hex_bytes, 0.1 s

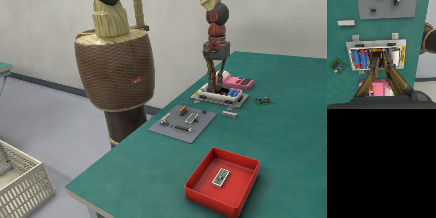R 177 430 949, -1 100 0, -83 -1 55, 14. Base. Camera 482, -4 48 88, 100 9 0

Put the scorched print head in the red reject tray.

800800800800800800FFF800800800
